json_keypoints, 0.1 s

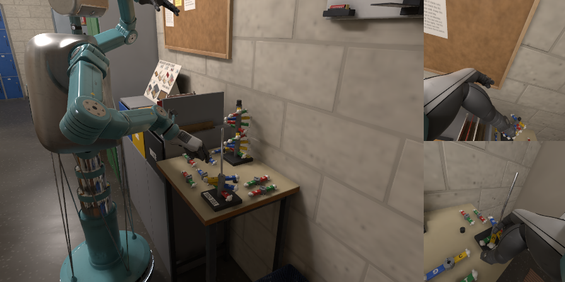R 347 -412 148, 41 19 -89, 46 -89 2, 32, tips 15 14 125, 15 79 125, 6 44 74. L 432 51 667, 31 -78 -55, -92 -39 4, 96, tips 15 12 123, 21 -106 124, 4 -106 125. Base. Camera -58 -1225 595, 45 80 -38, 87 -49 0
{"right": {"points": [298.0, -435.4, 255.3, 335.4, -389.2, 147.8, 359.5, -435.6, 149.0], "thumb": [15.2, 14.2, 124.7], "index": [15.0, 79.2, 125.3], "middle": [6.2, 43.6, 74.1]}, "left": {"points": [395.2, 144.5, 732.3, 379.2, 28.5, 668.6, 485.8, 74.0, 664.5], "thumb": [15.2, 11.9, 123.1], "index": [21.2, -105.6, 124.3], "middle": [4.1, -106.2, 125.3]}, "base": [0.0, 0.0, 0.000]}

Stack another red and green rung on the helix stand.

{"right": {"points": [301.8, -402.5, 244.9, 333.2, -348.8, 139.0, 364.4, -390.3, 139.9], "thumb": [15.2, 14.1, 124.8], "index": [15.0, 79.3, 124.9], "middle": [6.2, 43.4, 73.9]}, "left": {"points": [395.3, 144.6, 732.1, 379.3, 28.6, 668.4, 485.9, 74.1, 664.3]}, "base": [-0.1, -0.1, 0.000]}
